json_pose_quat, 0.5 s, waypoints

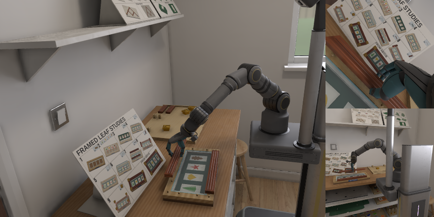R 484 379 80, 0 -2 -100, 100 5 0, 28, tips 13 18 104, 19 59 105, 4 59 106. Base. Camera 170 1364 702, 32 -88 -36, -95 -32 -7
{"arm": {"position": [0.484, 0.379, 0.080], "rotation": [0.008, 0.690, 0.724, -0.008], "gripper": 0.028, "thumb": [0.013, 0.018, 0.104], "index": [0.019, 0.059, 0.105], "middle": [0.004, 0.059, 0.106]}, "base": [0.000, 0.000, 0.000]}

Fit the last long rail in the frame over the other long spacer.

{"arm": {"position": [0.477, 0.408, 0.056], "rotation": [0.008, 0.688, 0.725, -0.006], "gripper": 0.013, "thumb": [0.015, 0.045, 0.096], "index": [0.018, 0.042, 0.100], "middle": [0.004, 0.048, 0.102]}}
